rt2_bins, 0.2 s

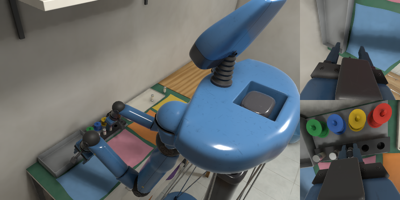R 636 4 49, 37 0 -93, 0 -100 0, 21. L 522 312 134, 45 0 -89, -89 0 -45, 60. Base. Camera -190 759 1113, 46 -66 -60, -79 -61 7

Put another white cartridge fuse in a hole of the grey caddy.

0 128 128 128 128 128 128 157 128 128 128 128 128 128 92 128 128 128
